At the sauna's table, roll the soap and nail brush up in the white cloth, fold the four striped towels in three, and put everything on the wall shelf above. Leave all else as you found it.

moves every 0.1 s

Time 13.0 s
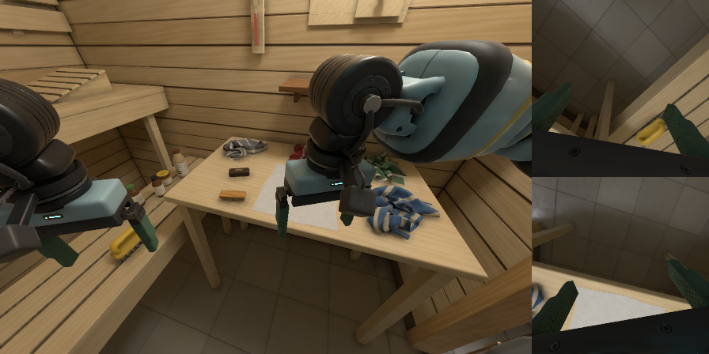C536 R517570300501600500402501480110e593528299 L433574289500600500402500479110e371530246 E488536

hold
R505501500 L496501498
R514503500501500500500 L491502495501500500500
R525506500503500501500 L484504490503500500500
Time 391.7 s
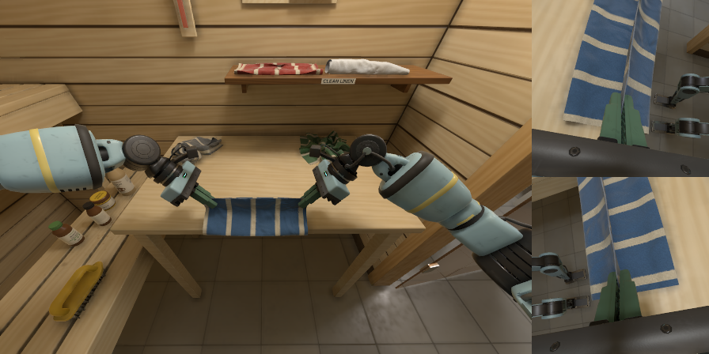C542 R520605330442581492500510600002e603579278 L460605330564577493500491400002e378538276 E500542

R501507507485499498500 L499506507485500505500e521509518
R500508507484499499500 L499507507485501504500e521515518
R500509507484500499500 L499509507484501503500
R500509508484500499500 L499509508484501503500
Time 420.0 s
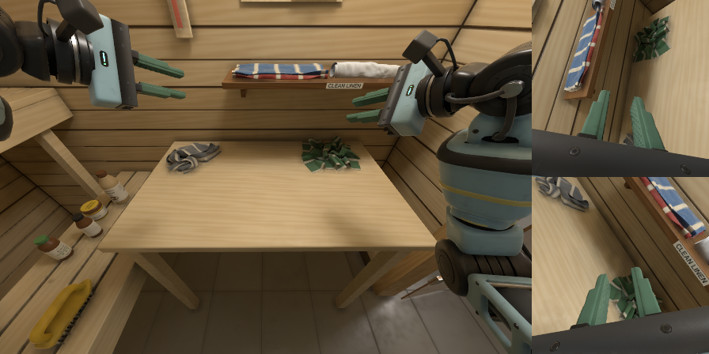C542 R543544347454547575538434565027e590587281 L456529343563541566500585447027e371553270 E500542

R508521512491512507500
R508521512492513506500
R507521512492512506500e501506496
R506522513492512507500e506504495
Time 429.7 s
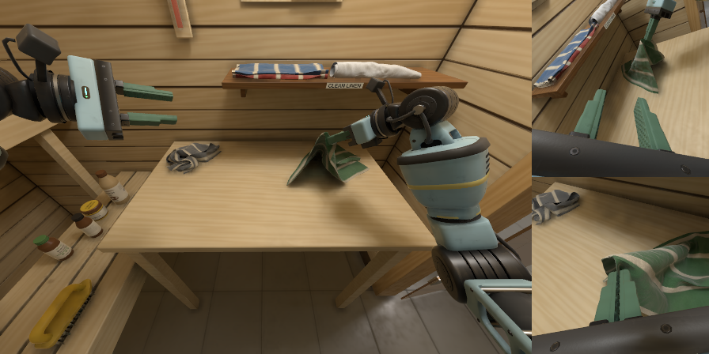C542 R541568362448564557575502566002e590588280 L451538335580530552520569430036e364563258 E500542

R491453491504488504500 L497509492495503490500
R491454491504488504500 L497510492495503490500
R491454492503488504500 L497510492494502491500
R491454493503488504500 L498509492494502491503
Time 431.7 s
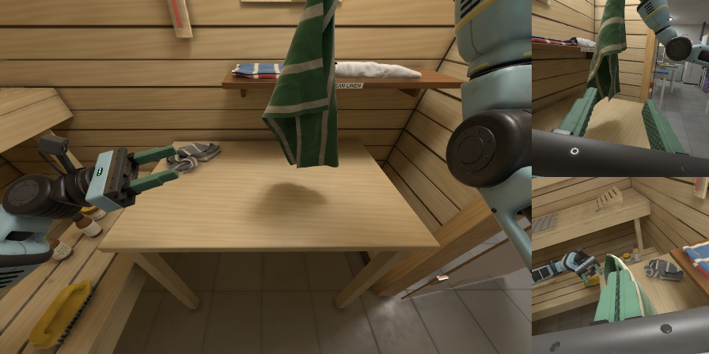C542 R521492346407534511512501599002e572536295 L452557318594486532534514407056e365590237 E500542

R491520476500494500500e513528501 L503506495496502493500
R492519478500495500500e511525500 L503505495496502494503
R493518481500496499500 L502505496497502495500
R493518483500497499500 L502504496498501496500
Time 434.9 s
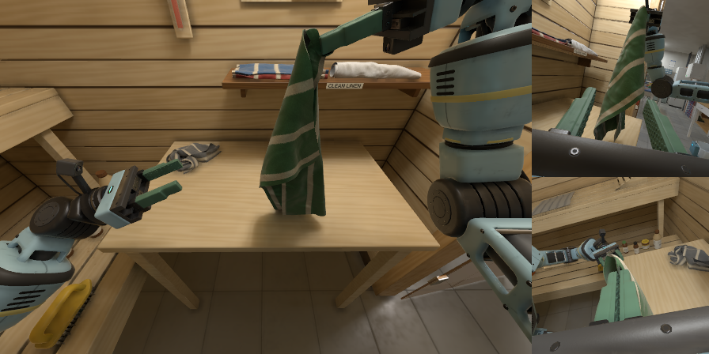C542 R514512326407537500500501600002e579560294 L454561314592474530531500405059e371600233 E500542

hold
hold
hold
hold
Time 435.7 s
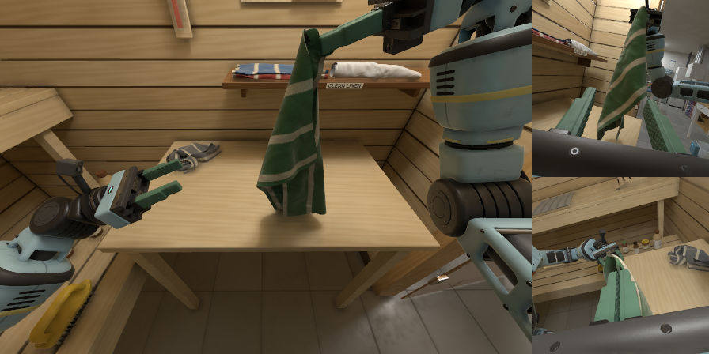C542 R514512326407537500500501600002e579560294 L454561314592474530531500405059e371600233 E500542

hold
hold
hold
hold
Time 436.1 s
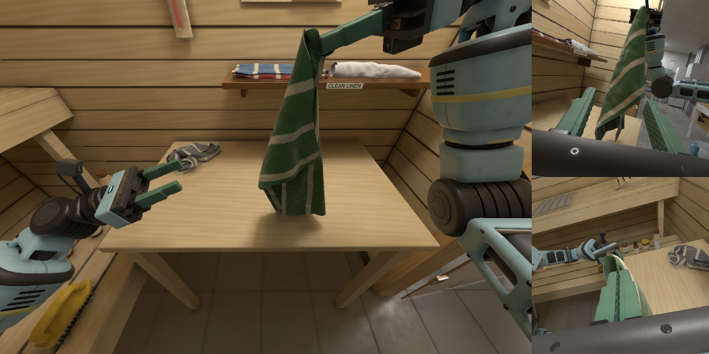C542 R514512326407537500500501600002e579560294 L454561314592474530531500405059e371600233 E500542

hold
hold
hold
hold
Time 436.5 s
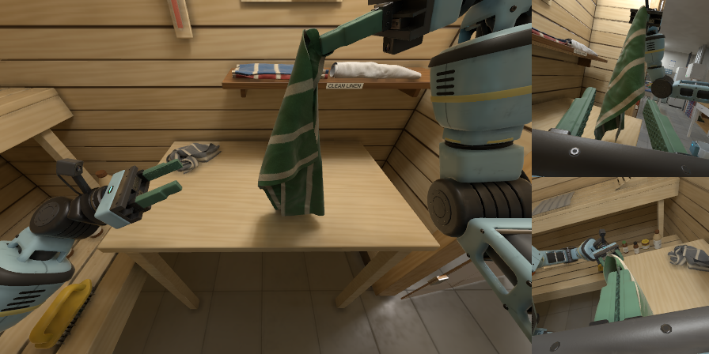C542 R514512326407537500500501600002e579560294 L454561314592474530531500405059e371600233 E500542

hold
hold
hold
hold
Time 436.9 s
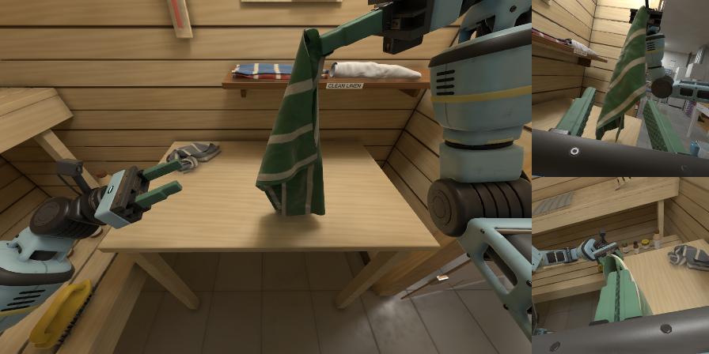C542 R514512326407537500500501600002e579560294 L454561314592474530531500405059e371600233 E500542

hold
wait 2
R500497502500503499500
R500493503500507499500
R500489505500512499500
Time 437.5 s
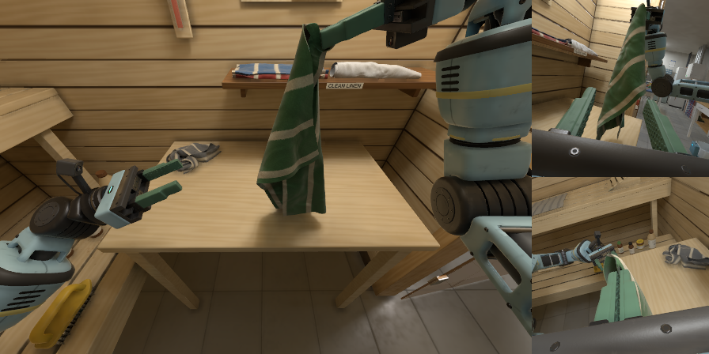C542 R514510327408538507508501600002e580559294 L454561314592474530531500405059e371600233 E500542

R501488507500516499500
R501488508500517498500
R501489508500517498500
R501493508500518498500
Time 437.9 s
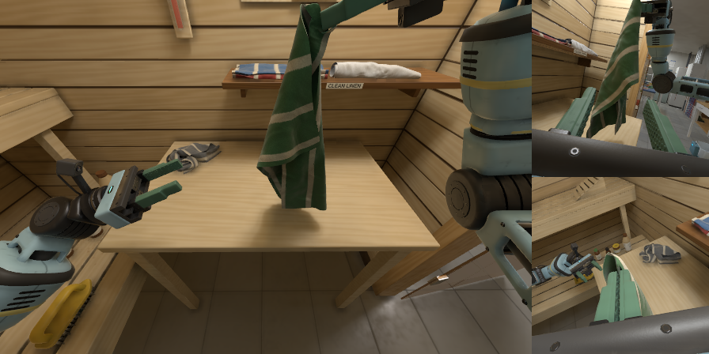C542 R514505331413541529532501595002e583554293 L454561314592474530531500405059e371600233 E500542

R502496508500518498500
R502497508499517498500
R501498508498517499500
R500498508498517499500
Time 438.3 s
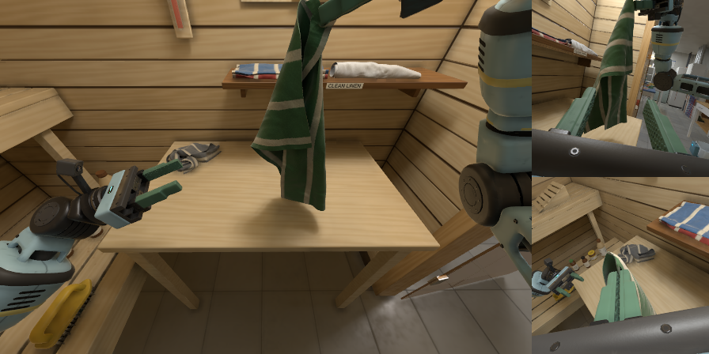C542 R515504334425543550556501583002e586551293 L454561314592474530531500405059e371600233 E500542

R501498509498517498500e498490501
R500498508498517498500e494488502
R500499508498518498500
R500499508498518498500
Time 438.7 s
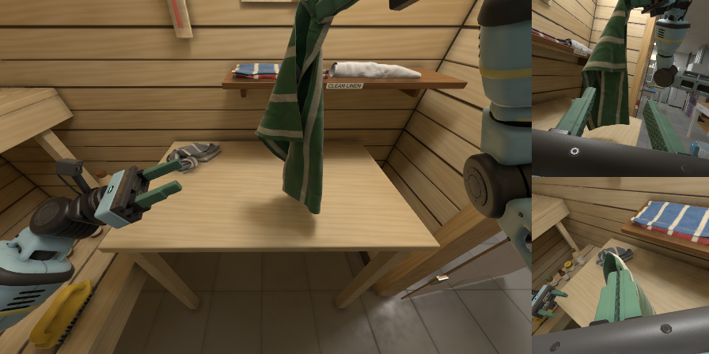C542 R515504338441547566575501566002e584546293 L454561314592474530531500405059e371600233 E500542

R500500508498517498500
R500499508498517498500
R500500508498517498500
R500500507498517498500e493482500
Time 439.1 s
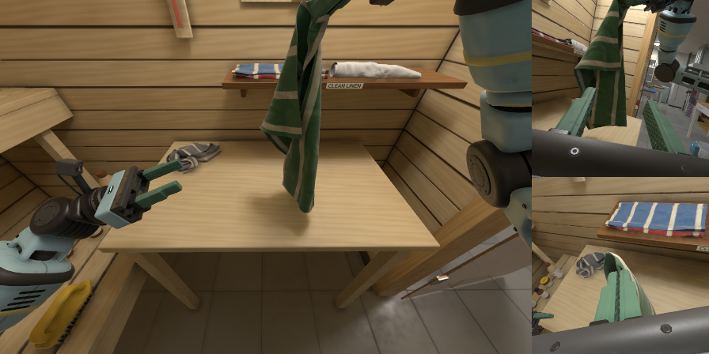C542 R515504341461550577589501545002e581540294 L454561314592474530531500405059e371600233 E500542

R500500507498517498500e497478498 Le500500501
R500500507497517499500e498474496
R501500506497517499500e496476496
R501500506498517500500e494476496
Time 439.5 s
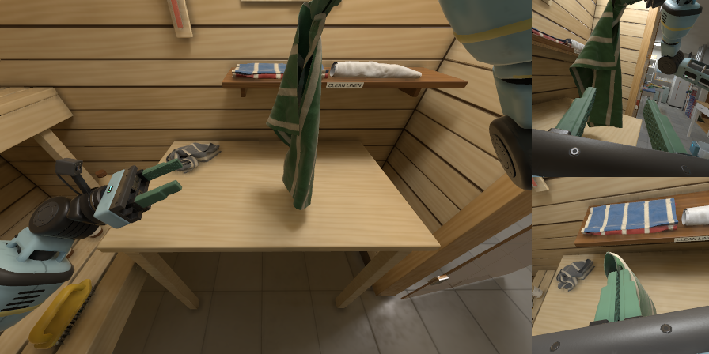C542 R515503344482554583598500521002e580529292 L454561314592474530531500405059e370600233 E500542

R500501507497517500500e493476495
R500501507497517500500e490476495
R501502507497517500500e488478495
R501502507497517501500e487479495
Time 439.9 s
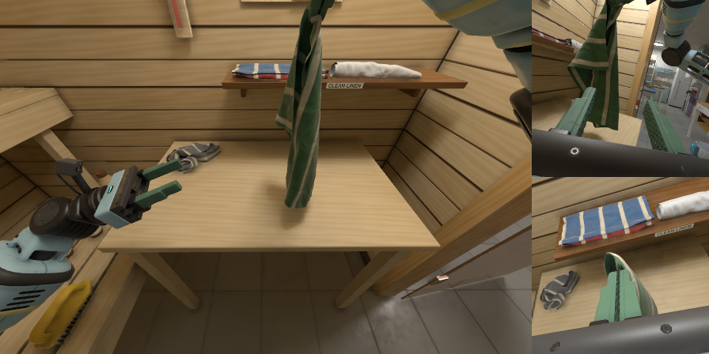C542 R516504348504557582600501495002e576520290 L454561314592474530531500405059e371600233 E500542

R500503507497516501500e485480495
R500502507497516500500e483480494
R500503506497517500500e482481493
R500503504497517500500e479482493
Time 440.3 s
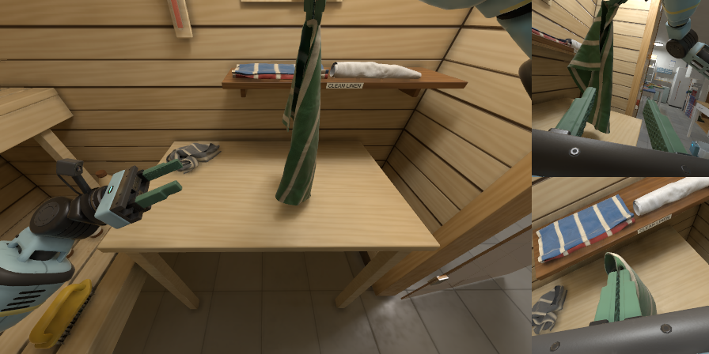C542 R516506351523561576595501470002e568511288 L454561314592474530531500405059e371600233 E500542

R500504503497517500500e478484493
R500504502497517501500e477486493
R500505500497517501500e477487493
R500508499498515500500e481491494
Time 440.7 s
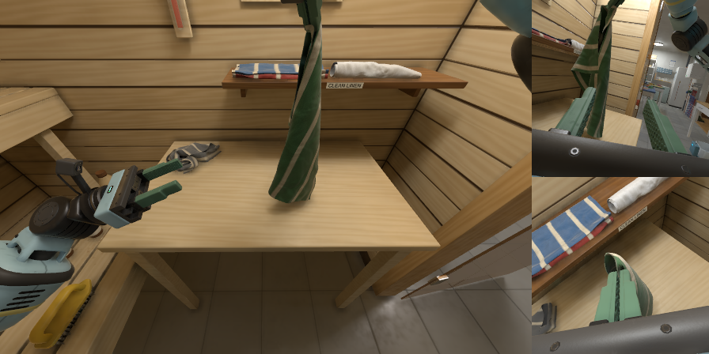C542 R516508351541564565585500447002e558505285 L454561314592474530531500405059e370600233 E500542

R500511498499513500500e485494496
R500518496499513500500e489498498
R500522494500512500500e492499499
R499521495500509500500e495499499
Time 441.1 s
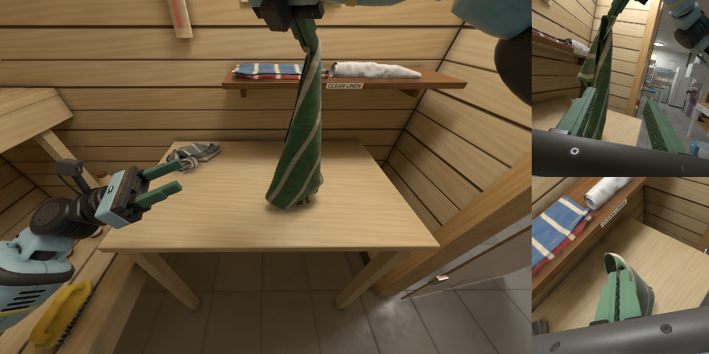C542 R516514350551564558575500434002e553503284 L454561314592474530531500405059e371600233 E500542

R500516496500507500500e496498498
R500508498
hold
hold
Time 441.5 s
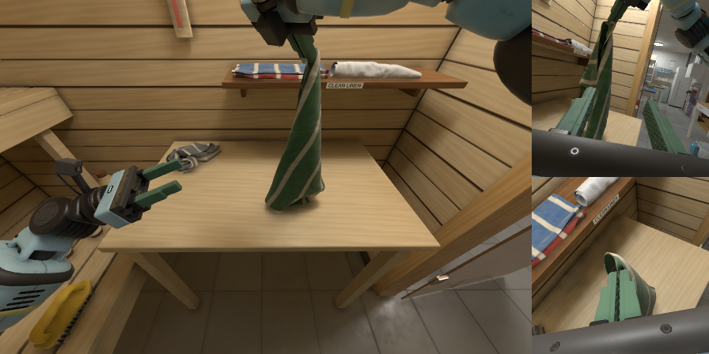C542 R516518349554564555571500430002e552503283 L454561314592474530531500405059e370600233 E500542

hold
hold
hold
hold
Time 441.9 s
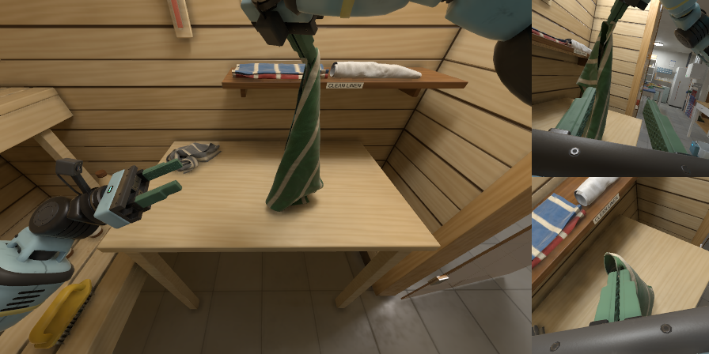C542 R516518349554564555571500430002e552503283 L454561314592474530531500405059e370600233 E500542

hold
hold
hold
hold
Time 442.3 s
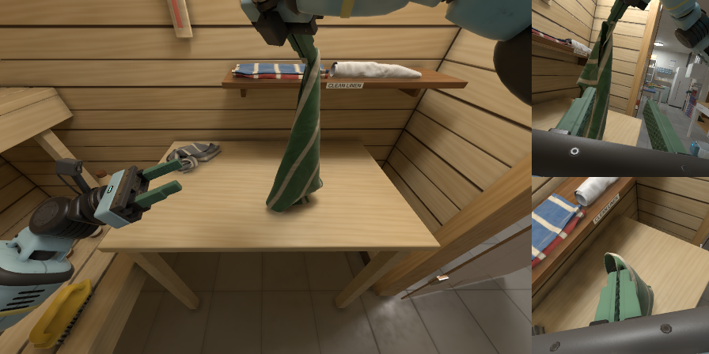C542 R516518349554564555571500430002e552503283 L454561314592474530531500405059e370600233 E500542

hold
hold
hold
hold
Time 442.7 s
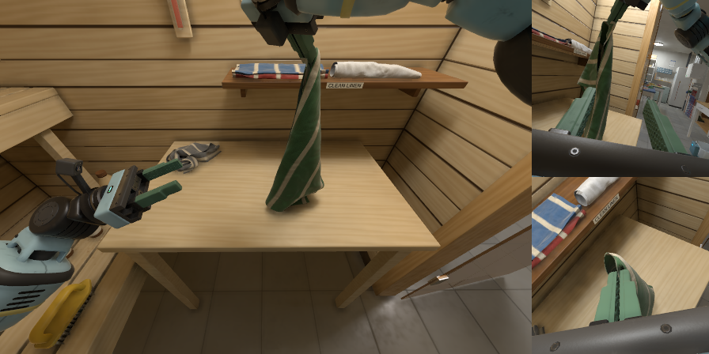C542 R516518349554564555571500430002e552503283 L454561314592474530531500405059e370600233 E500542

hold
hold
hold
hold
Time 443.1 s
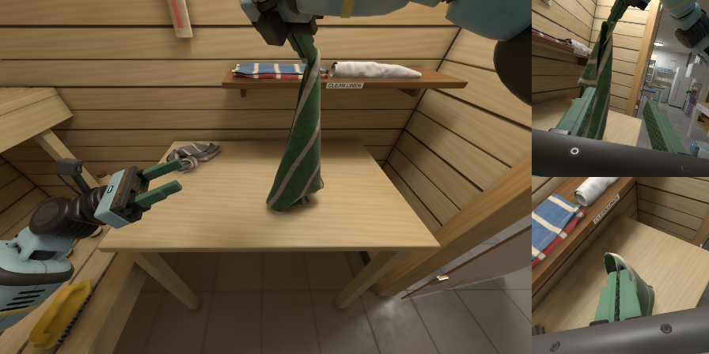C542 R516518349554564555571500430002e552503283 L454561314592474530531500405059e370600233 E500542

hold
hold
hold
hold
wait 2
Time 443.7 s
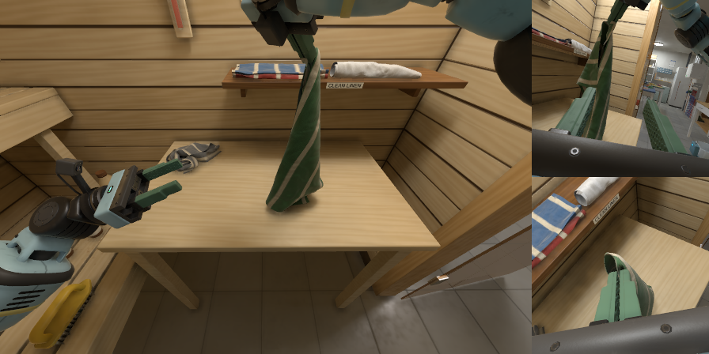C542 R516518349554564555571500430002e552503283 L454561314592474530531500405059e370600233 E500542

hold
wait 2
R501493500498498497500
R502485500496495494500
R503477501494492492500
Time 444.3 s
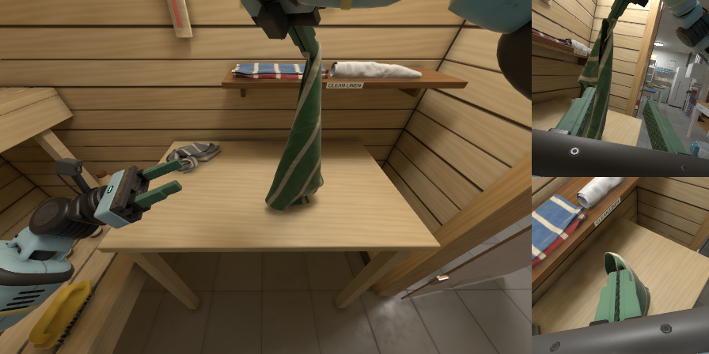C542 R517515349555563555573495432002e551501282 L454561314592474530531500405059e370600233 E500542

R503472501493490489500
R503471501492489488500
R503475502492489488500
R503483502492489488500
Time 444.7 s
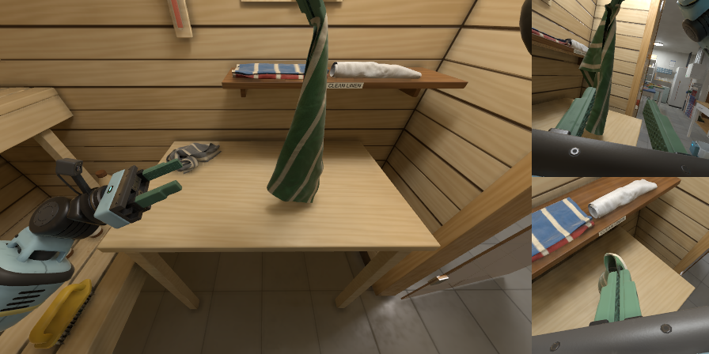C542 R518504350557561556580475446002e547497278 L454561314592474530531500405059e370600233 E500542

R504489502491489488500
R504493502490489488500
R503495502490489488500
R502496502490489489500
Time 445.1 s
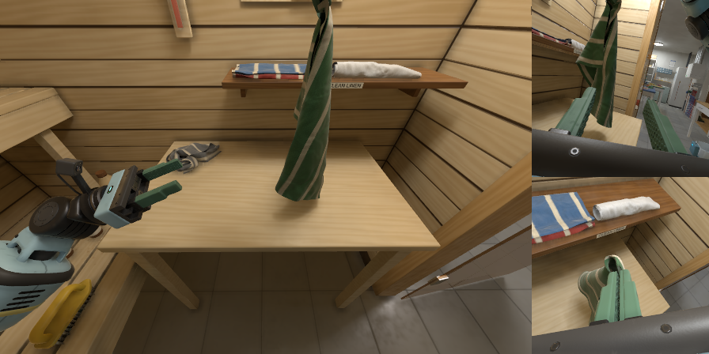C542 R520500350558558557581454464002e546495277 L454561314592474530531500405059e370600233 E500542

R502496502490489489500
R502496501490489489500
R503497501489489489500
R503497502489489489500
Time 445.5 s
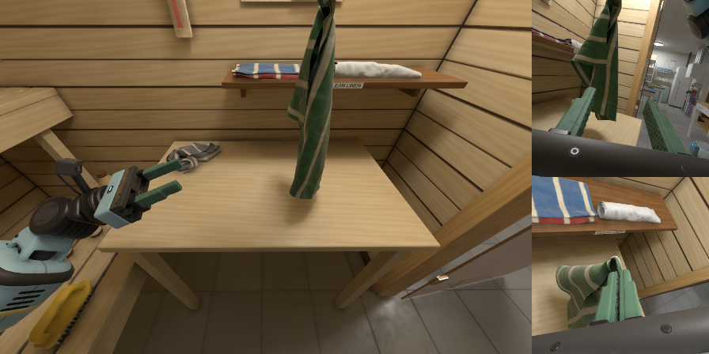C542 R521498351559558557576437486002e546495276 L454561314592474530531500405059e370600233 E500542

R503498502490489489500
R502498502490489489500
R502498502490489489500
R502499502490489489500
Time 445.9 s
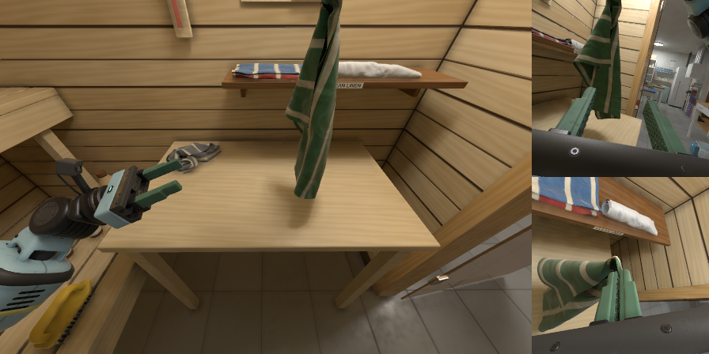C542 R522497352559557557565424508002e546494276 L454561314592474530531500405059e370600233 E500542

R502500501489490489500
R502500501489490489500
R502499502489489489500
R502500502489489489500
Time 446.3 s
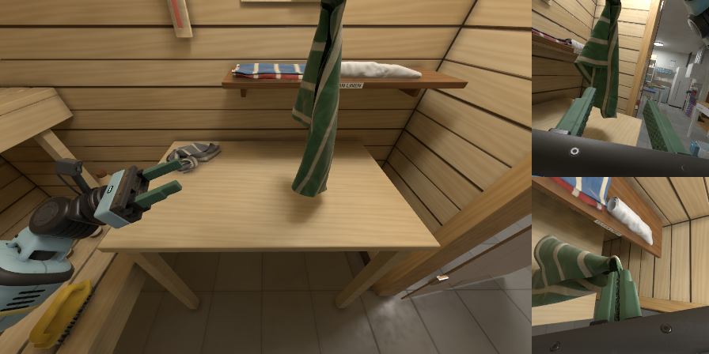C542 R523497353560556557549418530002e546494276 L454561314592474530531500405059e370600233 E500542

R503500502489490490500
R502500502489490490500
R502500502489489490500
R502501502489489489500
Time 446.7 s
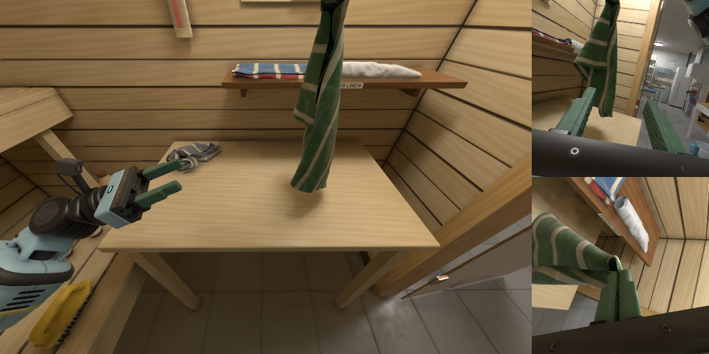C542 R524498353559557557530419550002e546494276 L454561314592474530531500405059e370600233 E500542

R503501502489489489500
R502501502489490490500
R502501502488490490500
R501502501488489490500
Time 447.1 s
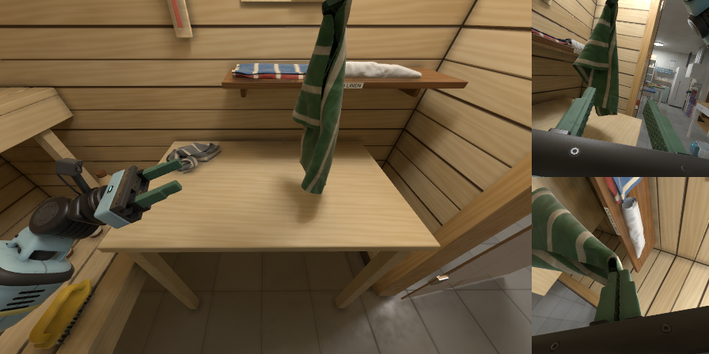C542 R525498354560557556508426567002e546494276 L454561314592474530531500405059e370600233 E500542

R501502501489489490500
R501501502489490490500
R501502502488490490500
R500503502488489491500
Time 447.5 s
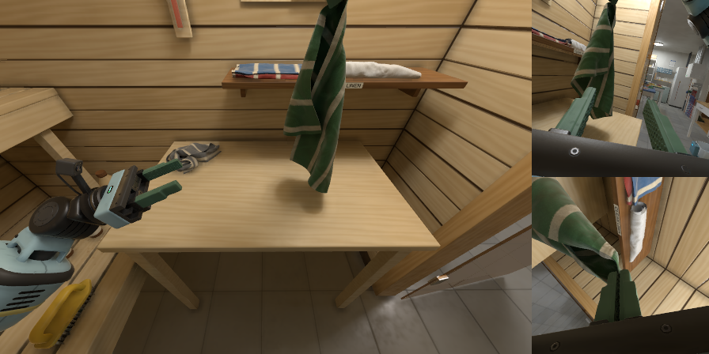C542 R525499355560558555487439578002e545494276 L454561314592474530531500405059e370600233 E500542

R500504502488489492500
R500506501487489493500
R499508501487489492500
R500508502487489492500
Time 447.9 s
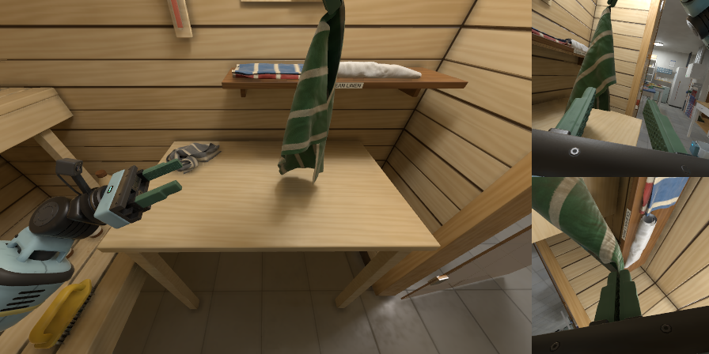C542 R525501356558561554467457584002e545495277 L454561314592474530531500405059e370600233 E500542

R500509502487489492500
R500510501487489492500
R500511500488489493500
R500511499489490494500
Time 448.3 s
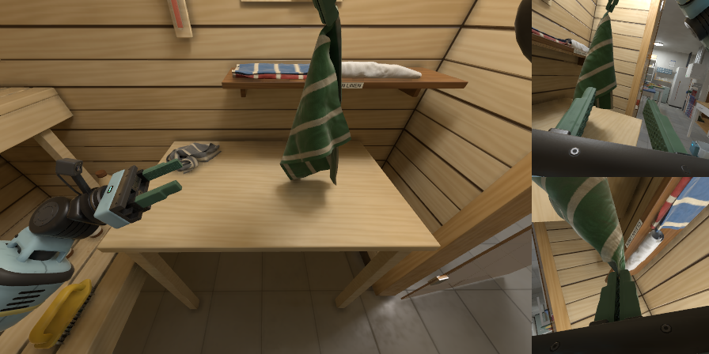C542 R525506356557565551450479584002e546497278 L454561314592474530531500405059e370600233 E500542

R498512498490492495500
R492515494491494496500
R486517490492495498500
R481519486493495498500
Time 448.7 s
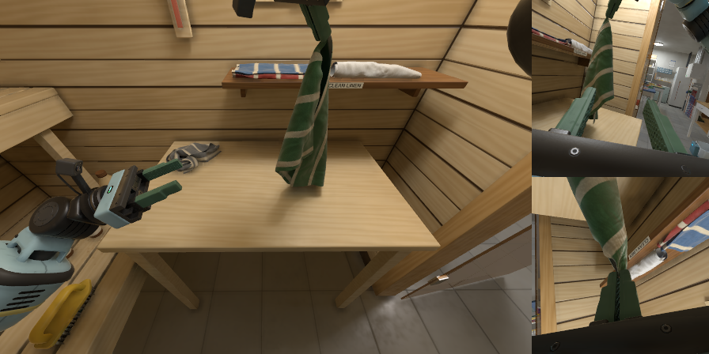C542 R522512354556568547440493580002e546498279 L454561314592474530531500405059e370600233 E500542

R480520484494495499500
R482517485495496499500
R487512489496498500500
R492507494498499500500
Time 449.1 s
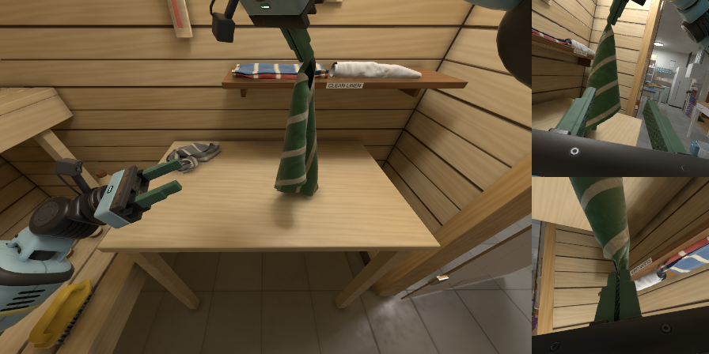C542 R514519348554571545436500577002e546499280 L454561314592474530531500405059e370600233 E500542

hold
hold
hold
hold
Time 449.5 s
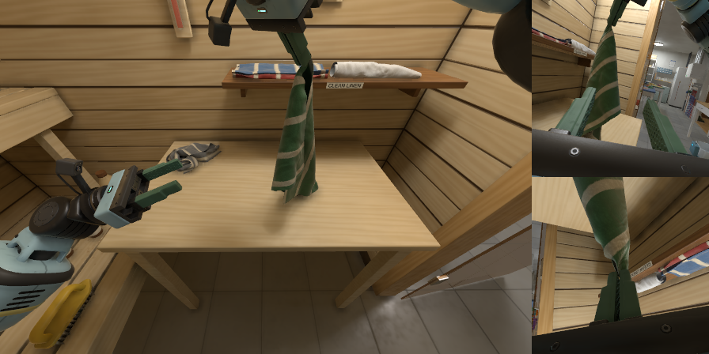C542 R514520347554571545436500577002e546499280 L454561314592474530531500405059e370600233 E500542

hold
hold
hold
hold
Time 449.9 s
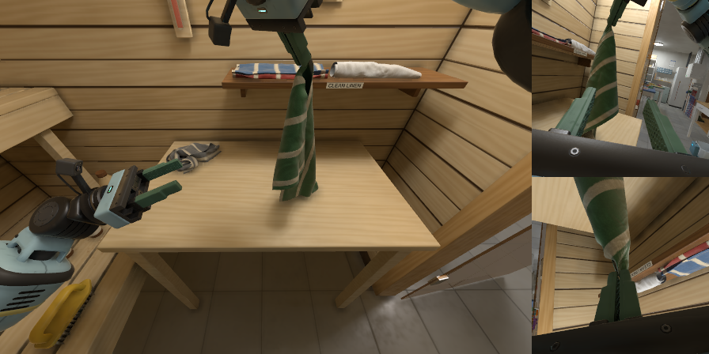C542 R514520347554571545436500577002e546499280 L454561314592474530531500405059e370600233 E500542

hold
hold
hold
hold
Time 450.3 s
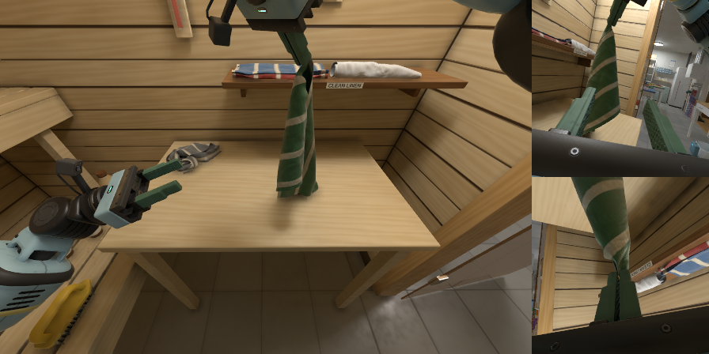C542 R514520347554571545436500577002e546499280 L454561314592474530531500405059e370600233 E500542

hold
hold
hold
hold
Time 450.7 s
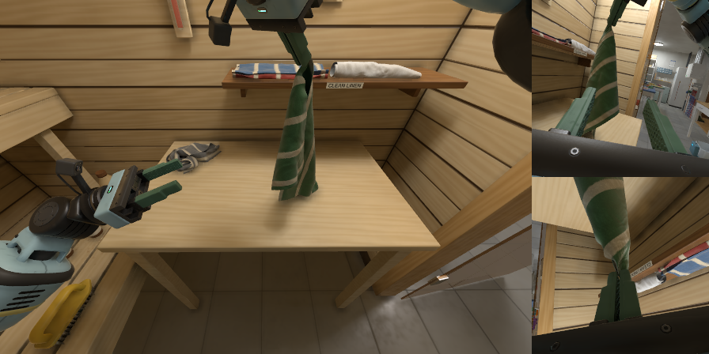C542 R514520347554571545436500577002e546499280 L454561314592474530531500405059e370600233 E500542

hold
hold
hold
hold
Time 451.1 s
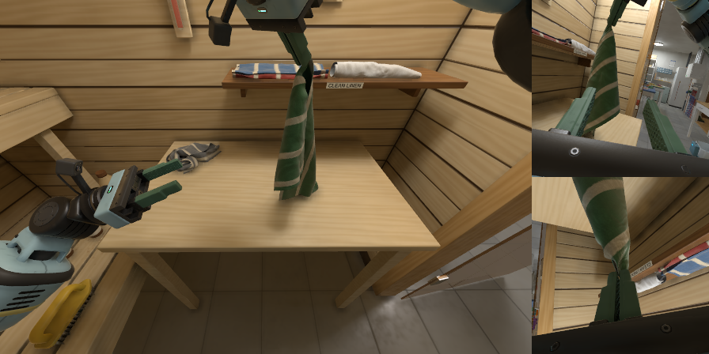C542 R514520347554571545436500577002e546499280 L454561314592474530531500405059e370600233 E500542

hold
hold
hold
hold
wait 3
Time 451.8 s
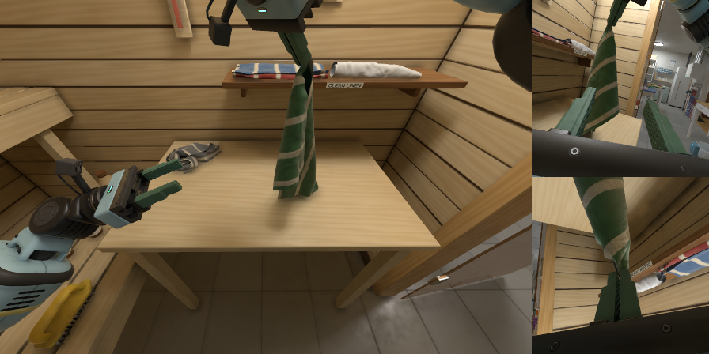C542 R514520347554571545436500577002e546499280 L454561314592474530531500405059e370600233 E500542

hold
hold
hold
hold
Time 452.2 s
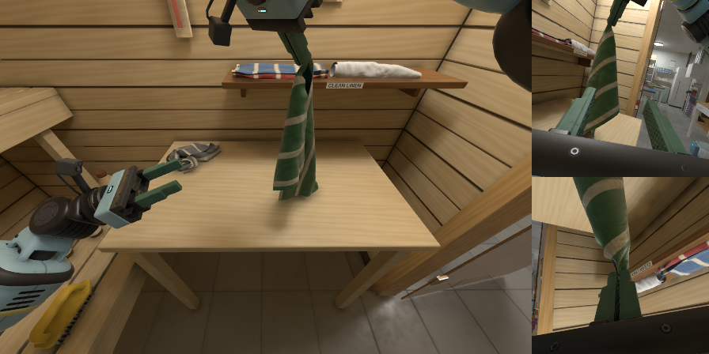C542 R514520347554571545436500577002e546499280 L454561314592474530531500405059e370600233 E500542

hold
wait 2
R502506496499501501500 L499502495
R503513491497503503500 L498504490500500499500
R505520486496504505500 L497507484e503509481
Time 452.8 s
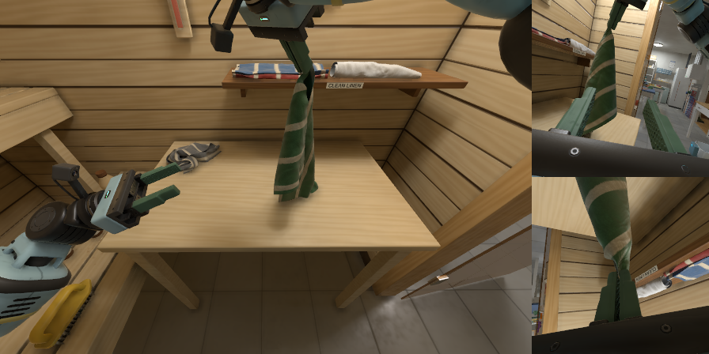C542 R515524345553574542438500578002e548499280 L453562311592474530532500405059e370601231 E500542

R505523482495506507500 L496510480501500499496e506513475
R504524479494507508500e519502503 L495513478501499499500e506512471
R502523477494507508500e517498499 L495515478500499499500e505510470
R500521475494507509500e517498499 L494516477
